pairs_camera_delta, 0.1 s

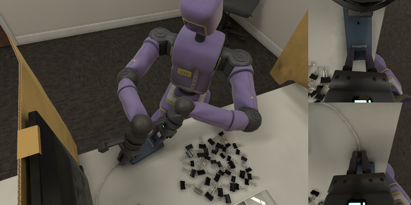R -109 195 660, -42 73 55, -55 -68 48, 11. L 3 132 699, -51 67 54, -41 -74 53, 26. Camera 668, 4 -60 -80

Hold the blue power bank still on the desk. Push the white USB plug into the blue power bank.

R: position x=+0 y=+1 z=+0 rotation rx=+0.0 ry=+0.0 rz=-0.1 grip=-11 | L: position x=-1 y=+6 z=+6 rotation rx=+0.3 ry=+0.5 rz=-0.3 grip=+1
